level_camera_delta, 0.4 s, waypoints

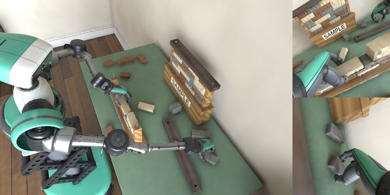R 322 1013 427, 38 88 -30, 61 0 79, 46, tips 15 15 125, 24 76 126, 6 76 126, -10 40 66, -21 40 59. L -135 927 709, 9 98 -20, -92 0 -40, 38, tips 15 -19 124, 24 -72 125, 6 -72 125, -10 -43 55, -22 -42 51. Base. Camera 1837, 0 78 63, 100 0 0

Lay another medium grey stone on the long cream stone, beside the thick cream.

R500501499500500500488t500508499i500493499m500495499r500500499l499500500 L500509499500500500485t503461486i498520494m500519493r500500500l500500500 B500500500
